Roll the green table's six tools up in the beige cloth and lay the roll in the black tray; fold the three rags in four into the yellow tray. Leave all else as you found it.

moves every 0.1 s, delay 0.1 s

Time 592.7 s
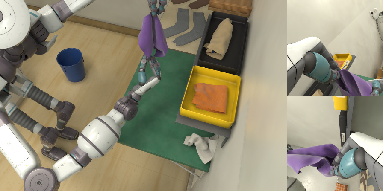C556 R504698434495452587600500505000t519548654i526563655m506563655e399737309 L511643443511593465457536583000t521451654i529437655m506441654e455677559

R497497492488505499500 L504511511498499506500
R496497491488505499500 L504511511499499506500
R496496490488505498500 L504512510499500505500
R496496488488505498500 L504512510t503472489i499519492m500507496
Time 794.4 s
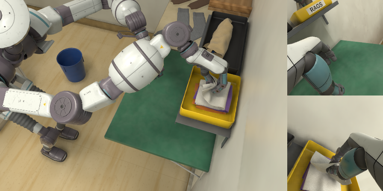C556 R563679381521595478583471453000t523549653i532565655m507560654e435683360 L507733445506598479439520577075t521490653i530394654m505394654e444716578

R497502501
hold
hold
hold
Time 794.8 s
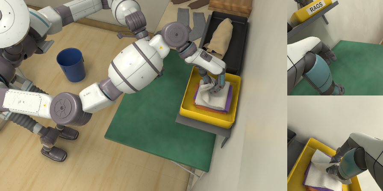C556 R562680381520596478584472453000t523549653i532565655m507560654e434683360 L507733445506598479439520577075t521490653i530394654m505394654e444716578

Rm500492496
Rt501520492i497486494m499496497
R500499500t500504497i498501498m499508500
Rt499490500i498516501m499519501
Rt499485500i498516499m500515500
Rt499483501i498515499m500517500
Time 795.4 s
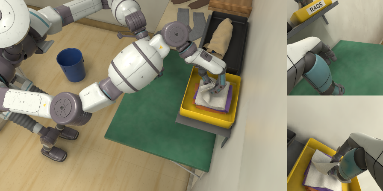C556 R562680381520596478584472453005t522546652i531573655m506571654e434683360 L507733445506598479439520577075t521490653i530394654m505394654e444716578

Rt499491500i499506499m500507500
Rt500497500i500501500
hold
hold
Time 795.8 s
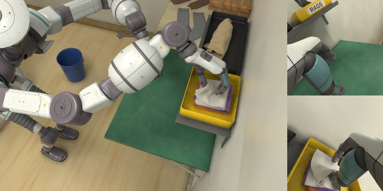C556 R562680381520596478584472453026t521534653i530581654m506582654e434683360 L507733445506598479439520577075t521490653i530394654m505394654e444716578

Rt500501500
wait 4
R499499500
hold
hold
R500500501
R500500501501500501500
